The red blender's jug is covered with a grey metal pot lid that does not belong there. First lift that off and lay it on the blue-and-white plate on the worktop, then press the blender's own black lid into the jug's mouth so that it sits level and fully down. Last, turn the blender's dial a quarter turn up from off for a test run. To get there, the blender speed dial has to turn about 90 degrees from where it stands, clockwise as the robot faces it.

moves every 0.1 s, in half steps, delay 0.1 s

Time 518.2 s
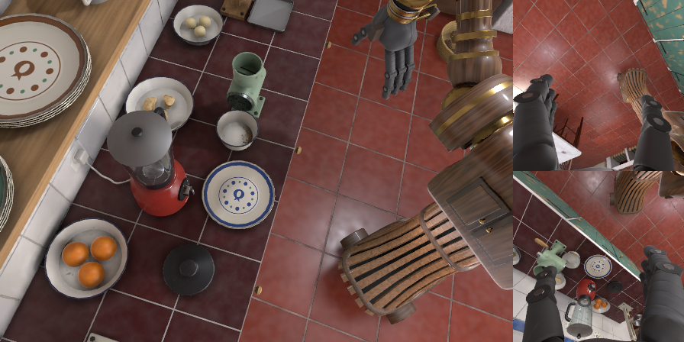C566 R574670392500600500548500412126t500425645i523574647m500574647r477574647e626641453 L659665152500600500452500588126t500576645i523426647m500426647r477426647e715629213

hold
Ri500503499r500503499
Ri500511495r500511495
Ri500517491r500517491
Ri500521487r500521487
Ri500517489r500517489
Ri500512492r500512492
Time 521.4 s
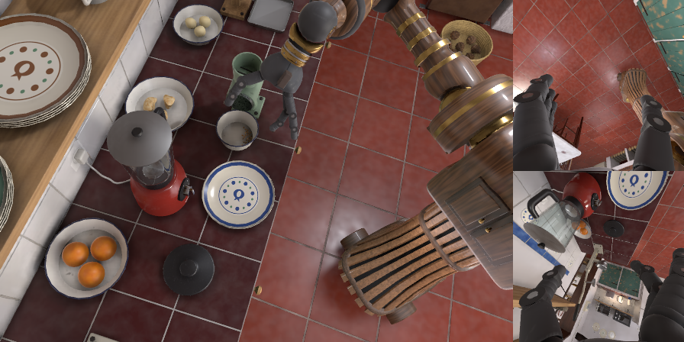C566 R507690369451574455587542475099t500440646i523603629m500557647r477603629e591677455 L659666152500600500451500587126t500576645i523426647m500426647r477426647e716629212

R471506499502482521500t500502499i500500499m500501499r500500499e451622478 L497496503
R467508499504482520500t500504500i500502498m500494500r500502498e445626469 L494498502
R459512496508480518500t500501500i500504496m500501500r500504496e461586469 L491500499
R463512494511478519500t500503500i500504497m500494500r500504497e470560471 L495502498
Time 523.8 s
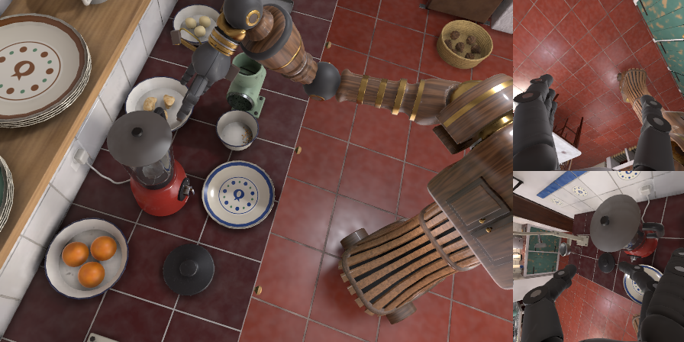C566 R470683369450570450497557582064t500457645i523602630m500539646r477602630e553709407 L659665152500600500452500588126t500576645i523426647m500426647r477426647e715629212

R479490496523476514500t500502500m500498500
R480492493523476512500m500502500
R479496492523476512500t500502500m500498500
R476500491523476514500t500506500i500502499m500491499r500502499
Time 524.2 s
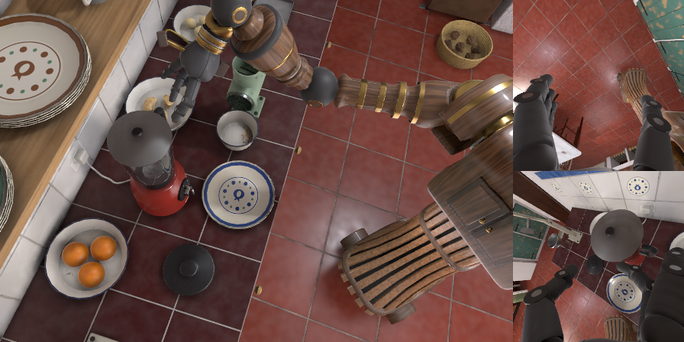C566 R466681368451574453476540588059t500459645i523599633m500535646r477599633e549704399 L659665152500600500452500588126t500576645i523426647m500426647r477426647e715629212

R475506487524474511500t500501500i500504496m500499500r500504496
R476510484524474511500t500506499i500503497m500492499r500503497
R476512484524476511500t500503500i500503497m500503501r500503497
R476514484524476509500t500501500m500501501
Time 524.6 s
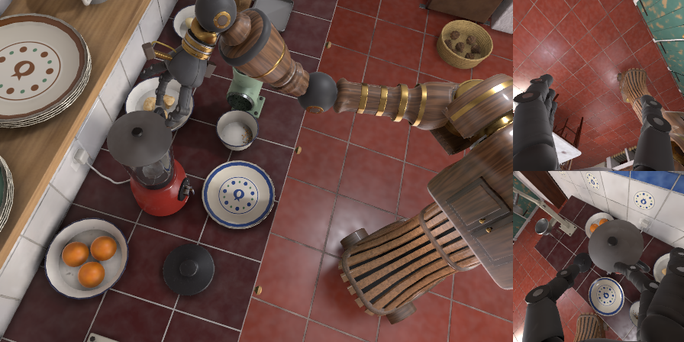C566 R460682365453578458455521587052t500462645i523601631m500531646r477601631e547699391 L658665152500600500452500588126t500576645i523426647m500426647r477426647e715629213

R480512485521478508500t500501500m500500501 L503498501
R484514487517482508500m500499500
R489512490513488505500t500502500m500497499
R493506494508492503500t500507499i500497502m500491498r500497502
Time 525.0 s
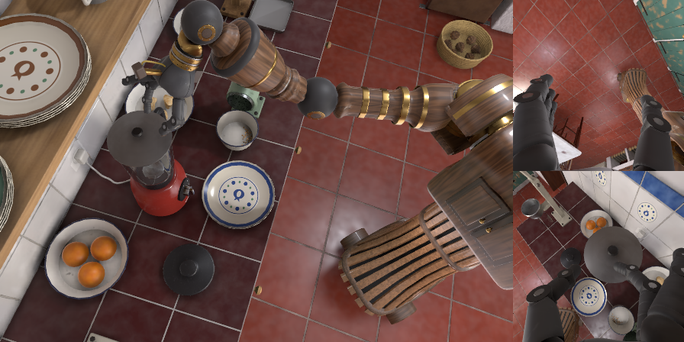C566 R456686362455581463440504580049t500464645i523602629m500531647r477602629e546695385 L659665152500600500452500588126t500576645i523426647m500426647r477426647e715629213

R497502497503496501500t500501500i500501500m500497500r500501500
Rt500505500i500498502m500493499r500498502
Rt500500501i500502499m500505501r500502499
hold
